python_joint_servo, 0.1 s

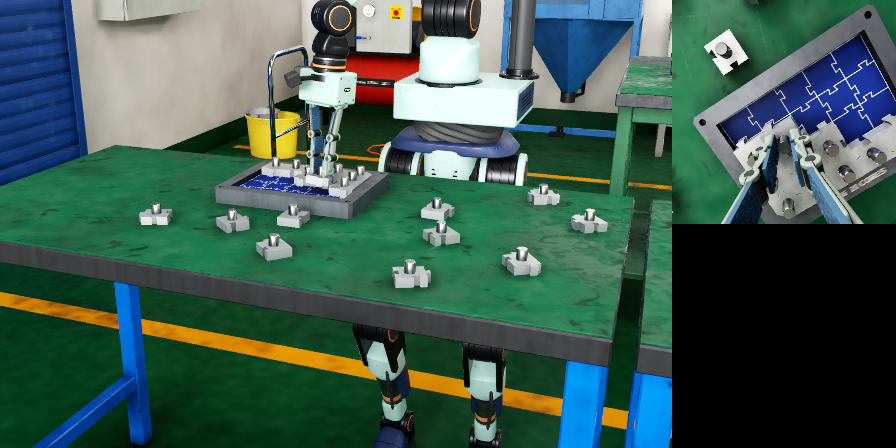R joints 3 25 -23 131 22 21 -27, 376 -158 73, 7 -6 -100, -29 -96 4, 17. Torso joints 403. Base. Camera 1763 445 480, -87 -36 -33, -38 92 0
arm.servo_j([0.057, 0.439, -0.393, 2.294, 0.390, 0.370, -0.477])
arm.gripper.move(0.017)
torso.move(0.403)
base.move(0.000, 0.000, 0.000)

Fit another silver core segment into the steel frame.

arm.servo_j([0.054, 0.432, -0.392, 2.307, 0.391, 0.362, -0.475])
arm.gripper.move(0.000)
